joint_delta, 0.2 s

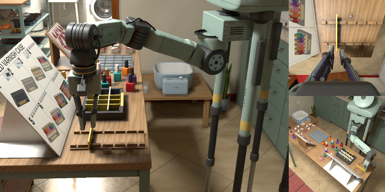R joints -8 113 -96 53 -68 100 -18, 745 376 95, 0 -1 -100, -98 18 0, 16. Torso joints 573. Base. Camera 790 1277 562, -21 -89 -40, -97 22 1

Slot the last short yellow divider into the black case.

R504495499510497490503500 B500500500
